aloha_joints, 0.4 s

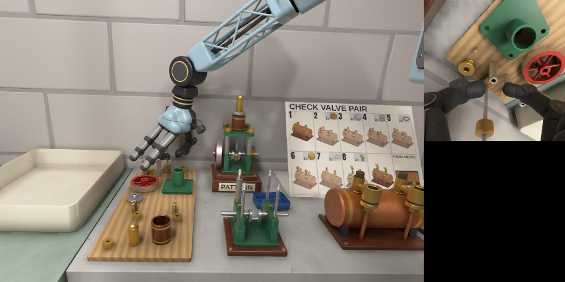R joints -23 83 50 66 -64 45 -77, 633 667 79, 4 21 -98, -91 41 5, 24, tips 0 -25 158, 30 124 157, 0 23 160, -30 123 159. Torso joints 772. Base. Camera -63 310 376, 91 29 -29, 32 -95 4
[-0.403, 1.451, 0.865, 1.154, -1.118, 0.784, -1.336, 0.16, 0.000, -0.025, 0.158, 0.030, 0.124, 0.157, 0.000, 0.023, 0.160, -0.030, 0.123, 0.159, 0.772, 0.000, 0.000, 0.000]

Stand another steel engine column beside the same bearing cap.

[-0.409, 1.486, 0.850, 1.135, -1.125, 0.753, -1.350, 0.09, 0.000, -0.020, 0.158, 0.030, 0.124, 0.158, 0.000, 0.018, 0.160, -0.030, 0.125, 0.156, 0.772, 0.000, 0.000, 0.000]
